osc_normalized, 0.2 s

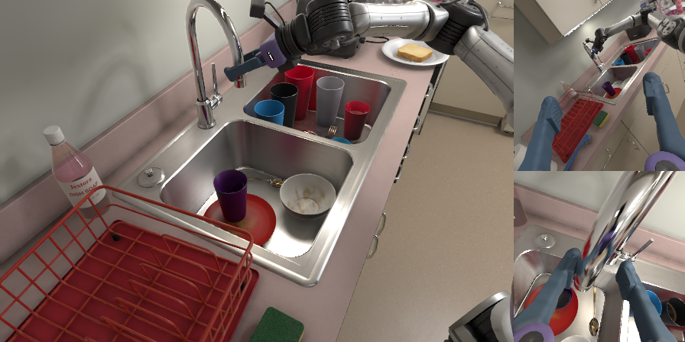R 404 -722 412, 53 -66 -53, -78 -63 1, 46. L 392 102 578, -11 -99 -9, -94 14 -31, 100. Camera 652 -119 732, -30 -66 -69, -89 45 -4

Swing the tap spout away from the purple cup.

[-0.175, -0.059, -0.002, 0.000, 0.002, 0.236, 0.09, 0.000, 0.000, 0.000, 0.000, 0.000, 0.000, -1.00]
